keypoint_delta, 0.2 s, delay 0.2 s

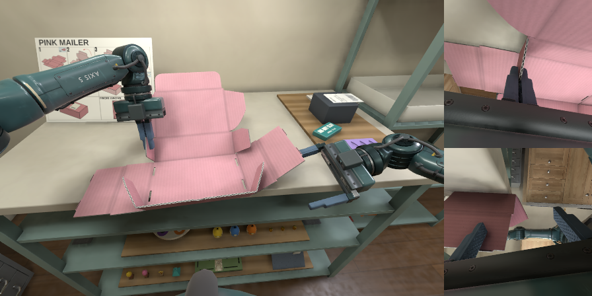R 183 324 288, -94 32 -10, 19 26 -95, 110. L -199 311 403, 6 95 -30, 99 -2 14, 2. Base. Camera 1237, 0 63 78, 100 0 0

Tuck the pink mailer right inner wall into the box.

R458477501494467499497500501 L500500500495500499504500501 B500500500
